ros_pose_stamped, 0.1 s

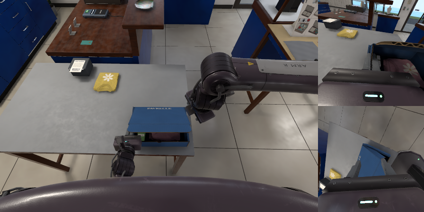R 430 -141 280, 36 -5 -93, -85 -44 -30, 62. L 426 133 133, 95 1 -31, 2 -100 4, 3. Base. Head 0 57. Camera 124 0 790, 54 0 -84, 0 -100 0
right_pose: {position: {x: 0.4298, y: -0.1406, z: 0.2799}, orientation: {x: -0.832, y: 0.523, z: -0.168, w: 0.076}}
right_gripper: {position: 0.0617}
left_pose: {position: {x: 0.4263, y: 0.1332, z: 0.1333}, orientation: {x: 0.811, y: 0.021, z: 0.585, w: 0.010}}
left_gripper: {position: 0.0026}
base: {forward: 0.0000, left: 0.0000, turn_left: 0.000}
head: {pan: -0.001, tilt: 1.000}

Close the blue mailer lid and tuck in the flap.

right_pose: {position: {x: 0.4279, y: -0.1199, z: 0.2805}, orientation: {x: -0.799, y: 0.582, z: -0.133, w: 0.070}}
right_gripper: {position: 0.0657}
left_pose: {position: {x: 0.4264, y: 0.1341, z: 0.1327}, orientation: {x: 0.811, y: 0.021, z: 0.585, w: 0.009}}
left_gripper: {position: 0.0037}
base: {forward: -0.0002, left: -0.0001, turn_left: 0.000}
